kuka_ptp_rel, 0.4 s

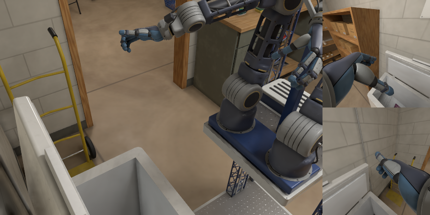R joints 5 -22 -13 124 -38 15 100, 595 -278 1494, 79 23 -57, 33 -94 7, 0, tips 54 80 67, 20 68 88, 4 71 93, -11 66 89. L joints 7 -45 5 109 -12 61 77, 422 136 1605, 65 -34 -68, -47 -88 -1, 81, tips 13 10 103, 18 -89 104, 3 -89 105, -11 -90 102. Torso joints 727. Camera 957 454 1967, -41 -63 -65, -84 55 0

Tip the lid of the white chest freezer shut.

R: PTP_REL {A1 -0.08, A2 15.02, A3 -3.66, A4 -4.29, A5 -3.93, A6 -17.77, A7 -7.00}
